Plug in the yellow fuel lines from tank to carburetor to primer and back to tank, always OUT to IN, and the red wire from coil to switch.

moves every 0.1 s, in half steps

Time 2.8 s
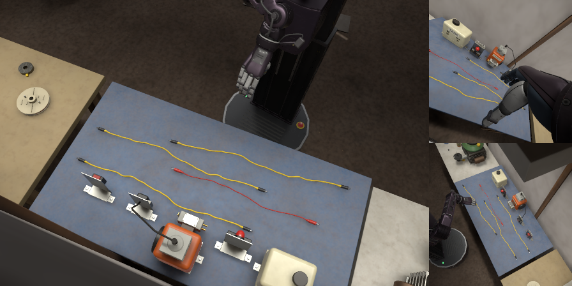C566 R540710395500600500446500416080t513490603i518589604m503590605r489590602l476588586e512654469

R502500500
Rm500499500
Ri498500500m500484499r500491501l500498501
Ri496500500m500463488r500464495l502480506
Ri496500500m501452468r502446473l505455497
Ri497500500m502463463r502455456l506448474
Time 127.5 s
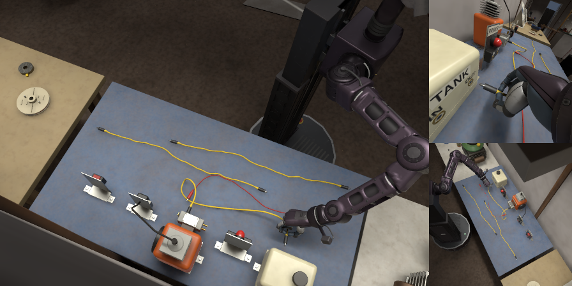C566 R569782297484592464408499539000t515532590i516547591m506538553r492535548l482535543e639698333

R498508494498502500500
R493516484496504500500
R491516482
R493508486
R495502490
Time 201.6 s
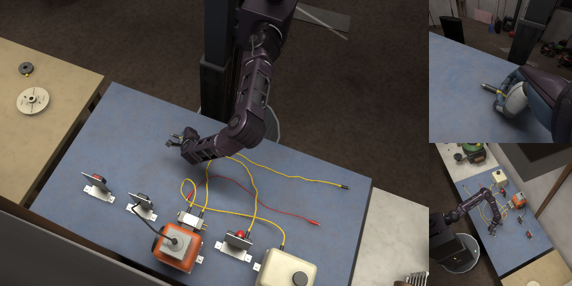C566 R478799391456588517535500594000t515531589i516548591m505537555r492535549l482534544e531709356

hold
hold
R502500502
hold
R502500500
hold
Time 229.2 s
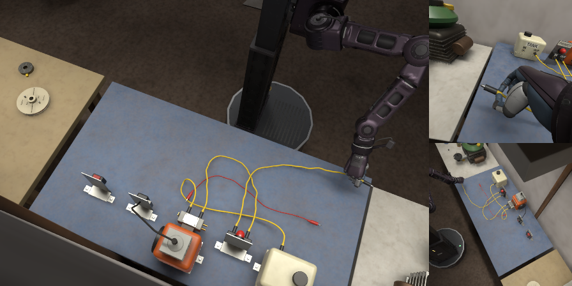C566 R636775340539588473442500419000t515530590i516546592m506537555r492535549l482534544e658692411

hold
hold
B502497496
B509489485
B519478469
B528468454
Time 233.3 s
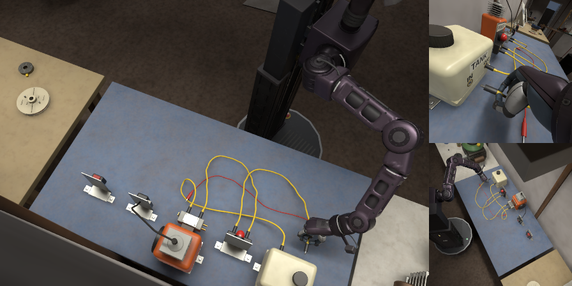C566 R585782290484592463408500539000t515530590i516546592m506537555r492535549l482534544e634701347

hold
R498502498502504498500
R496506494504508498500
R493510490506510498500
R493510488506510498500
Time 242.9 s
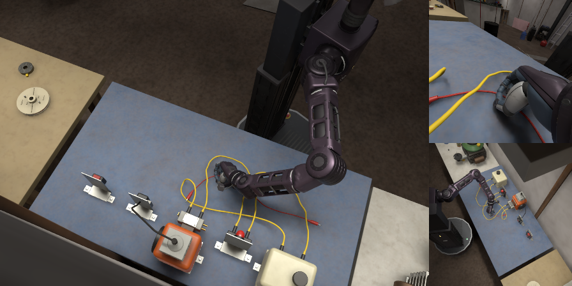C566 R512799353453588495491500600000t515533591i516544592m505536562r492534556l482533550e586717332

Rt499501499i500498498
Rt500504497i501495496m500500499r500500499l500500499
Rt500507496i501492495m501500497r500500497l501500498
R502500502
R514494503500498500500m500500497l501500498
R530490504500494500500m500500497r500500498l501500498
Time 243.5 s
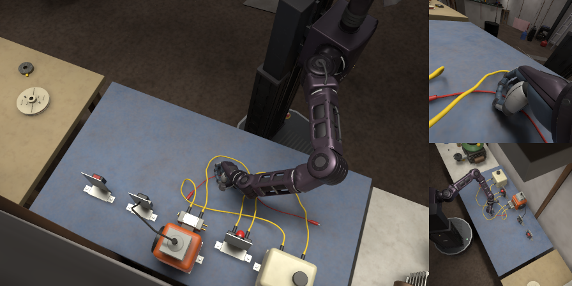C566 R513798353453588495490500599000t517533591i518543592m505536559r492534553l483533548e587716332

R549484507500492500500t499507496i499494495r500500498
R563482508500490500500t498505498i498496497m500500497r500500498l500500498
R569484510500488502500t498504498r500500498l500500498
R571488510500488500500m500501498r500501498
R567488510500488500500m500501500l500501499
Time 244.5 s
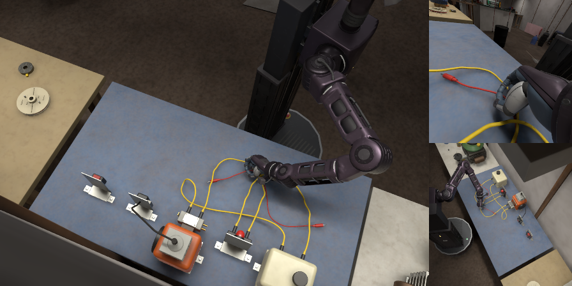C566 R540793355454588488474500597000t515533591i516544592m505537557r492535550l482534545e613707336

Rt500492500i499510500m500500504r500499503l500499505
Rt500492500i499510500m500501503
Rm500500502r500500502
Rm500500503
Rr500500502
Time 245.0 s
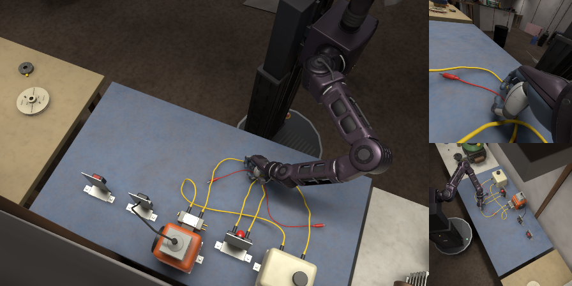C566 R540793355454588488474500597008t515525590i515555592m505537562r492534554l482533550e613707336

R500496502
R500480502r500500501
R496464500500498498500
R475460489502496494500
R453464481503492488500
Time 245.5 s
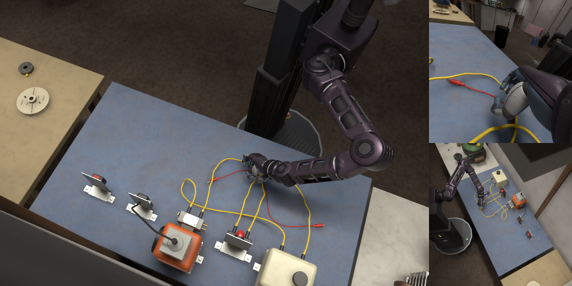C566 R536786354458590488472500596008t515525590i515555592m505537563r492534555l482533550e611701336

R441476479503490486500
R443488481503492488500
R457492482504494492500
R469494488502494494500
R486496495
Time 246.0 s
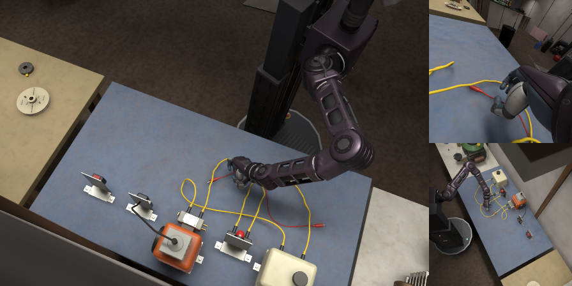C566 R524783349467594488466500594008t515525590i515555592m505537563r492534555l482533550e596696335

hold
R500498500500500500500
hold
hold
R488512505498498506500
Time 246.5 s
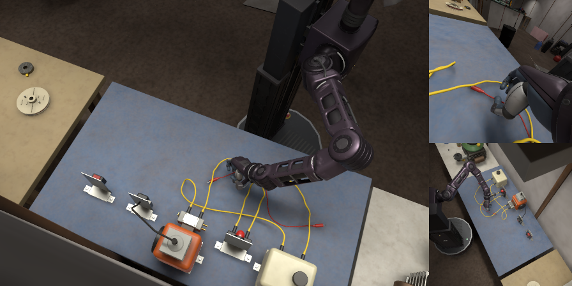C566 R524783349467594488465500594008t515525590i515555592m505537563r492534555l482533550e595695335

R474526506497494510500
R462538506495492514500
R458544506493490516500
R468544506495492512500
R480540503496496506500
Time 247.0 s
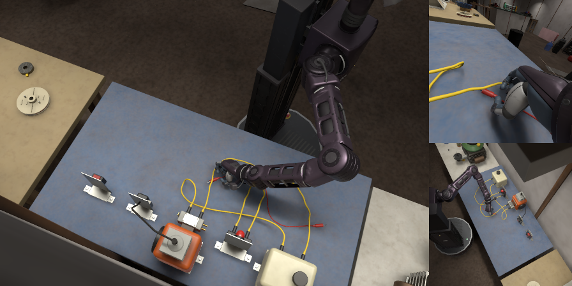C566 R515793350458589482459499591008t515525590i515555592m505537563r492534555l482533550e592709332

R490532503
R496522502
R500512502
hold
hold
Rt500504500i500496500
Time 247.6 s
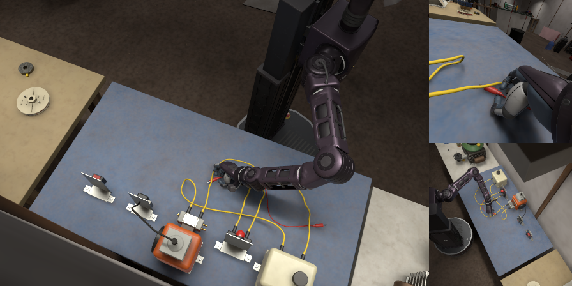C566 R513799350457588481459500591008t515525590i515554591m505537563r492534555l482533550e590714332

hold
Ri500495500
R502500500i500495500
Rt500501500i501495500
Rt500501500i501495500
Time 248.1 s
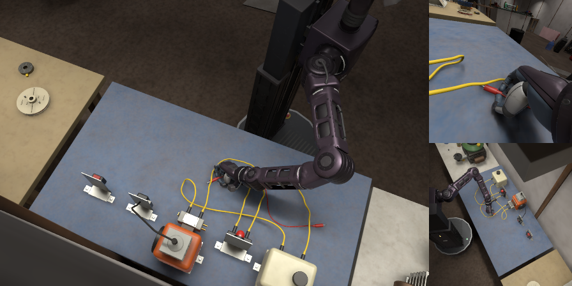C566 R513799350457588481459500591001t515529590i515548592m505537563r492534555l482533550e590714332

Rt500503500i501495500
Rt500499500i500499500
Rt500503499i500497498m500500499r500500499l500500499
Rt500504498i501496497m500500497r500500498l501500498
hold
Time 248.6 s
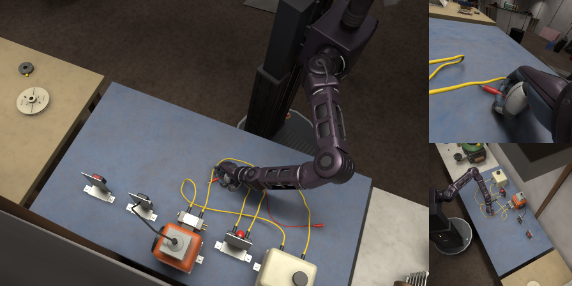C566 R513799350457588481459500591000t515529590i516546591m506537562r492534554l482533549e590714332

Rm500500497r500500497l501500498
Rt500503499i500498499m500500497l500500498
Rt500502499l500500498
Rm500500498r500501499
R504498502l500501499
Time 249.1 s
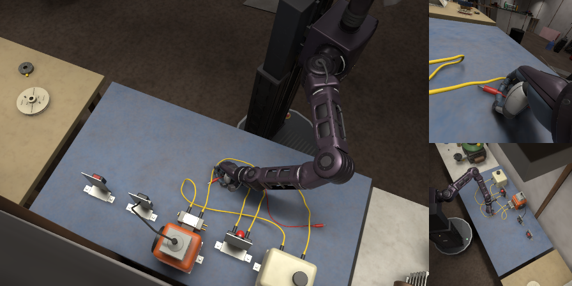C566 R513799350457588481459500591000t515529590i516546591m506537557r492534551l482533546e590714332

R518494505
R534484506
R542462506
R540438504
R526422500
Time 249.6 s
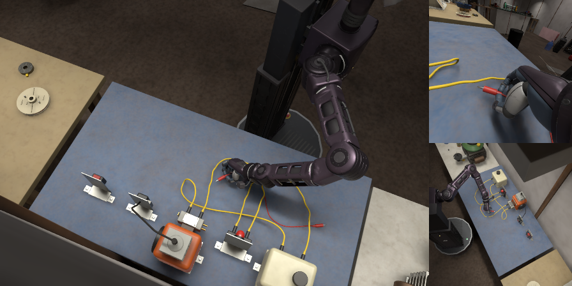C566 R520793351457588481459500591000t515529590i516545591m506537557r492534551l482534546e598706333

R512420497
R504430496
R502446498t500503499i500497499
R502470500r499501499
Rt500504499m500500499l500500499
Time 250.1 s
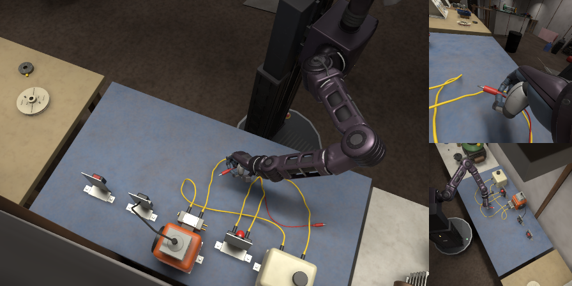C566 R523775350458589481459500591000t515529590i516545591m506537557r492535551l482534546e602693336

hold
Rt500502499
Rt501503499
Rm500500501l500500501
B497499500
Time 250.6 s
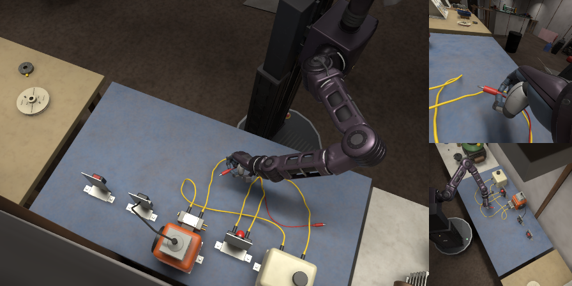C566 R523775350457588481459500591000t514529590i516545592m506537556r491535550l482534545e603693336

B488496500
B476491500
B465485500
B455481500
B447479500
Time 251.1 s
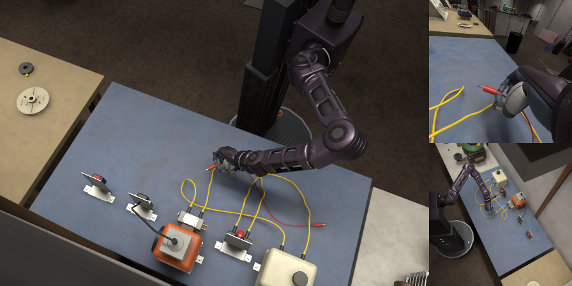C566 R509775355457588481459500591000t515530590i516545592m506537557r491535550l481534546e588693342

B443477500
B442476499
B443477499
B448479500
B454481500
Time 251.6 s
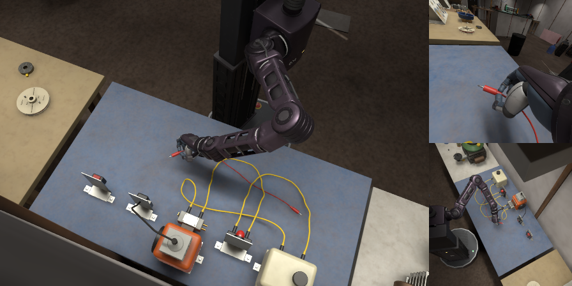C566 R477775367457588481459500591000t515530590i516545592m506537557r491535550l481534546e557693353

B464485500
B475490500
R506498500500500502500 B488495500
hold
hold
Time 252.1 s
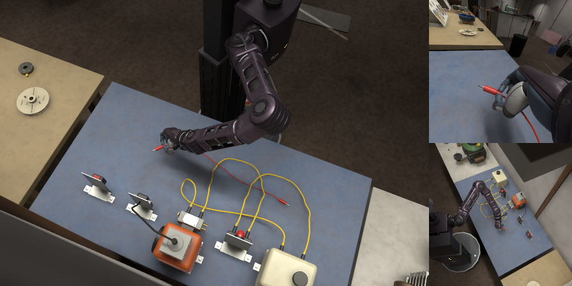C566 R465775372457588481459500591000t515530590i516545592m506537557r491535550l481534546e546693358

hold
hold
hold
hold
hold
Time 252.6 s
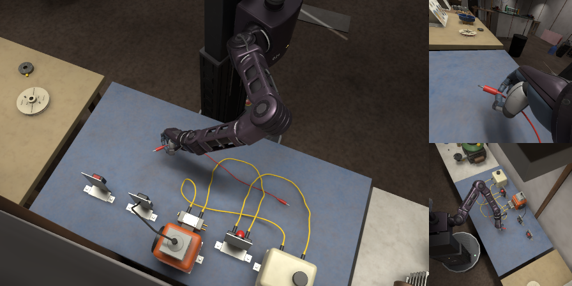C566 R466775371457588481459500591000t515530590i516545592m506537557r491535550l481534546e546693358

R498498502
R482500507500496500500
R461500514500492500500
R433500524500486498500
R414500529500482498500
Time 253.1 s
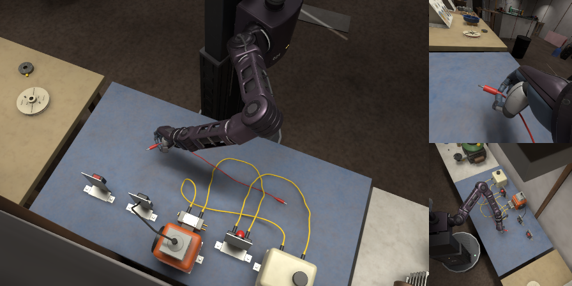C566 R458775374459588479454500589000t515529590i516545592m506537557r491535550l481534546e537692357

R404500532500480498500
R400498534502480498500
R400498534502478500500
R400498534500478500500l501500500
R400498530500478500500t500504498i501496498m500500499
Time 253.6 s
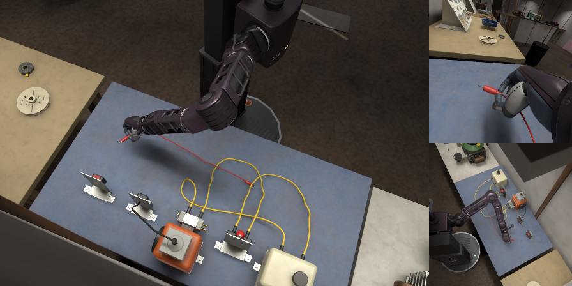C566 R431775382465590472438500578000t515530590i516545592m506537557r491535550l482534546e507690362

R405502524502476500500l501500499
R433508492502470500500r500500499
R465514456502466498500m500500499
R492514432502466500500l500500499
R508516423502466500500
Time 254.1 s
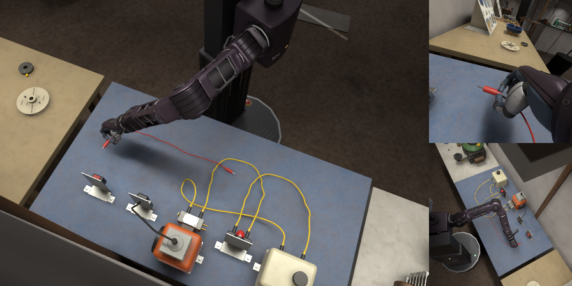C566 R416778376476591466419500558000t514530590i516545592m506537556r491535549l482534545e493692369

R512516431504470500500t500503499i500497499
R511512443502476500500m500500501r500500501l500500501
R507508455500480500500
R506506468500486500500
R505504484
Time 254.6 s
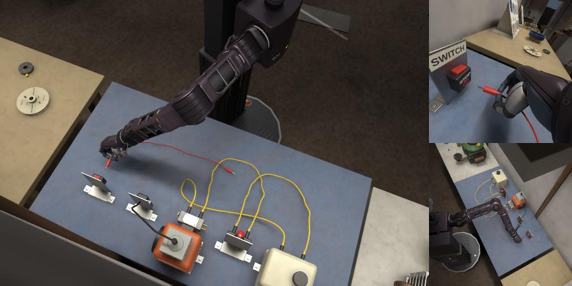C566 R418782362484592463408500540000t514530590i516545592m506537556r491535550l481534545e494695367

R504500496500498500500
hold
hold
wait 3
R504498500
hold
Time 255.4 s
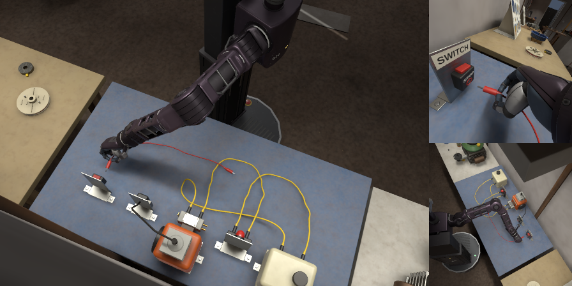C566 R418782361484592463408500539000t514530590i516545592m506537556r491535550l481534546e494695367

hold
hold
R500502498498504500500
R496508494494508502500
R496512492492512502500
R495510490492512502500
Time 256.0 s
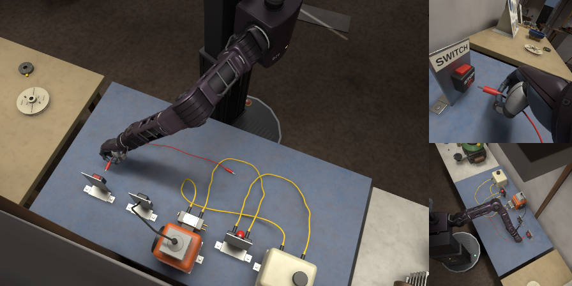C566 R417784360481590461410500544000t514530590i516545592m506537556r491535550l481534546e494698366

R493506488496508502500
R495504488498504502500
R497502488
R498500492
R500500494
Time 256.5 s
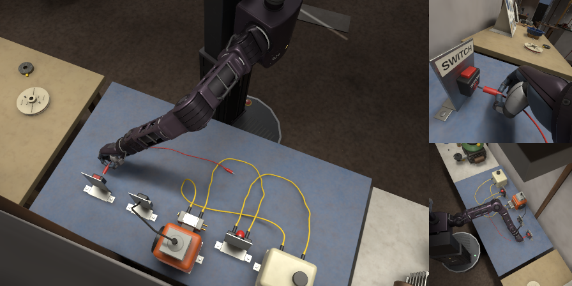C566 R415785356479589460412500547000t514530590i516545592m506537556r491535550l481534546e494701365

R500498494
R500498494
R500498492
R497498490
R497498488
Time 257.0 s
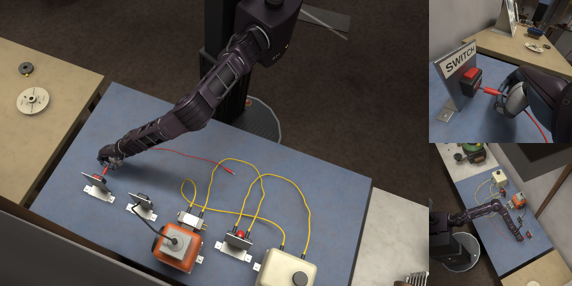C566 R415785355479589460412500547000t513530590i516546592m506537556r491535550l481534546e494701365

R499498486
Rt504503499i501495497l501500500
hold
Rt505503499r500500499
R502498492m500500499l500500499
